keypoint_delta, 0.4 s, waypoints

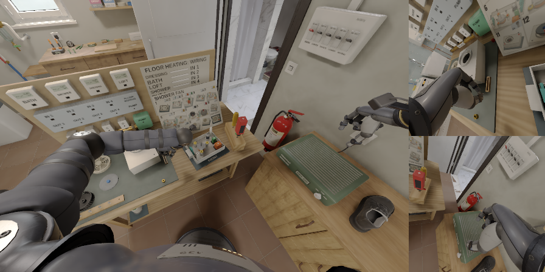R 454 330 283, 0 100 0, 28 0 96, 37, tips 15 11 124, 15 82 126, 6 44 74, -10 40 66, -22 39 60. L -185 616 384, -9 98 -15, 88 1 -48, 0, tips 15 -37 124, 16 -58 125, 6 -43 71, -10 -41 63, -21 -39 57. Base. Head 8 50. Camera 718, 0 77 64, 100 0 0

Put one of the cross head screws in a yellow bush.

R500500500501500504498500495t500500500i500501500m500500500r500500500l500500500 L657479548492500500493500515t501497499i501503499m500500500r500500500l500500500 B500500500
